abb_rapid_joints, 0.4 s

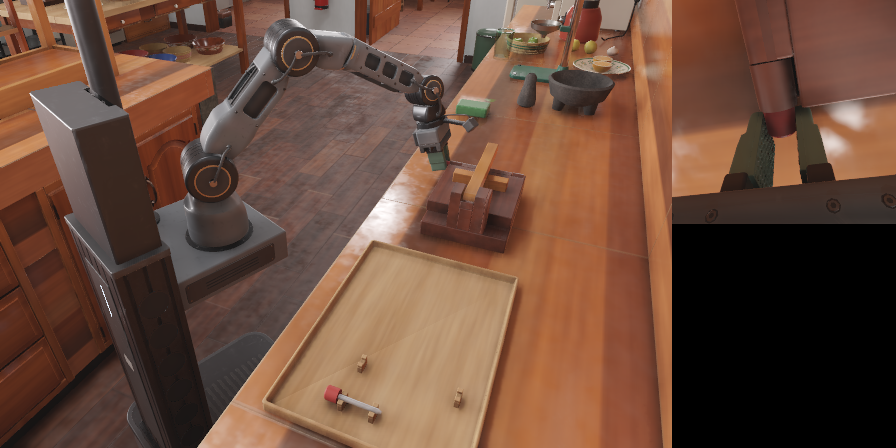R joints 22 33 85 -17 50 55, 559 -251 55, 12 -29 -95, -92 -39 0, 21. Torso joints 476. Base. Camera -382 -911 643, 55 61 -57, 74 -67 -1
MoveAbsJ [22.3,33.3,85.2,-17.3,49.5,54.9], vmax, fine, tool0;
g_MoveTo 20.8;
Set_torso [475.6];
Set_base [0.0,0.0,0.0];

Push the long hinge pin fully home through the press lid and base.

MoveAbsJ [22.3,33.2,85.3,-17.4,49.3,54.9], vmax, fine, tool0;
g_MoveTo 37.8;
Set_base [-0.1,0.0,0.0];
